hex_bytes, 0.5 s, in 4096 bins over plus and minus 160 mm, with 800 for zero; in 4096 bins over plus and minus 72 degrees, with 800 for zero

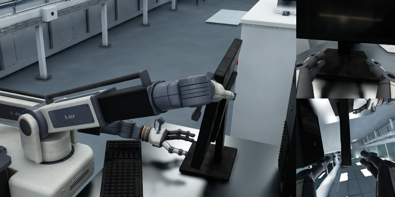R 187 421 1012, 33 34 88, -90 -15 40, 74, tips 0 -46 146, 12 44 147, -12 44 147. L 155 760 1273, 95 12 -28, -28 0 -96, 102, tips 0 60 145, 12 -59 147, -12 -59 147. Camera 820, 0 41 91, 100 -1 0

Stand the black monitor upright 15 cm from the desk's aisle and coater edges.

7AB82F9A57D78027ED8C38008528008007A08008007A0800845813B7E8008008005118007D38008008657FF8008657FF
